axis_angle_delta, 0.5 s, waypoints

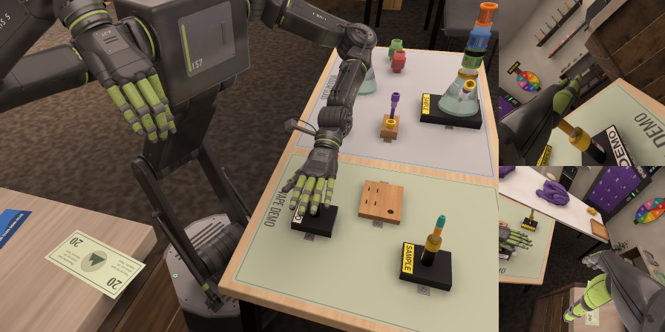R 340 -339 428, 0 0 -100, 100 0 0, 96, tips 15 -12 123, 21 106 124, 4 106 125, -13 107 122, -28 104 102. L 456 -61 91, 18 -42 -89, -33 83 -46, 30, tips 55 -104 74, 27 -144 97, 4 -153 102, -18 -145 97, -40 -123 85. Base. Camera 838 -587 738, -57 53 -63, 72 69 -7

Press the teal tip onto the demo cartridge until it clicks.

right position: 0.0 0.1 0.0
left position: -0.1 0.2 4.1; rotation: -1.00 0.05 0.09 1.2; thumb: 0.0 0.0 0.0; index: 0.0 0.1 0.0; middle: 0.0 0.0 0.0; ring: 0.0 0.0 0.0; little: 0.0 0.0 -0.1
base: 0.0 0.0 0.0
